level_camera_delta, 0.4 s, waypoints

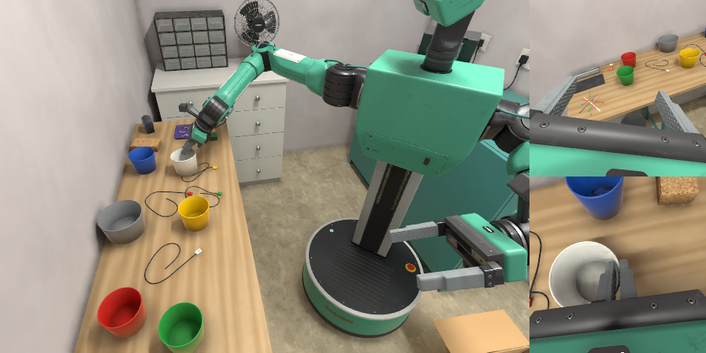R -300 629 894, -63 77 -7, -12 -1 99, 7. L 219 370 253, -96 27 0, 11 38 92, 110. Camera 693, 0 65 76, 100 0 0

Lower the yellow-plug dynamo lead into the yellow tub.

R500495500500500500493 L500500500
